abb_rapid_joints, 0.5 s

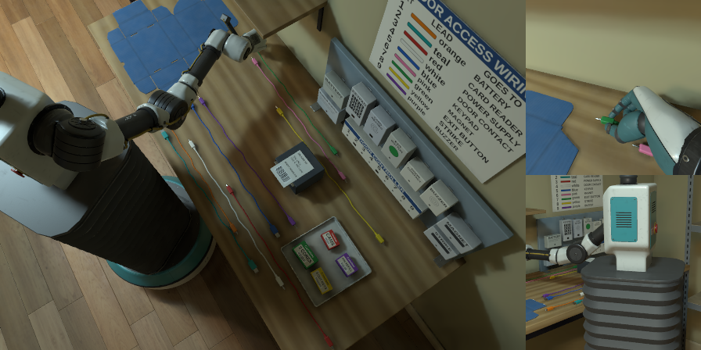R joints 43 0 49 9 -43 36, 716 -181 36, 27 50 -82, 88 -47 0, 2, tips 15 35 124, 16 59 126, 6 45 64, -10 42 57, -22 41 51. Torso joints 401. Base. Camera -100 -755 1216, 29 21 -93, 48 -87 -5
MoveAbsJ [43.3,-0.3,49.2,9.3,-43.4,36.2], vmax, fine, tool0;
g_MoveTo 1.6;
Set_thumb [15.0,35.3,124.2];
Set_index [15.7,58.7,125.6];
Set_middle [6.4,45.0,63.7];
Set_ring [-10.3,42.3,56.6];
Set_little [-21.7,40.9,51.3];
Set_torso [400.8];
Set_base [0.0,0.0,0.0];

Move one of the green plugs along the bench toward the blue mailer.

MoveAbsJ [44.4,-0.4,42.9,10.0,-38.1,35.1], vmax, fine, tool0;
g_MoveTo 0.0;
Set_thumb [16.5,43.8,121.9];
Set_index [16.8,50.5,123.1];
Set_middle [6.4,45.1,63.6];
Set_ring [-10.1,41.8,56.6];
Set_little [-21.5,41.4,51.3];
Set_base [0.1,0.2,0.0];
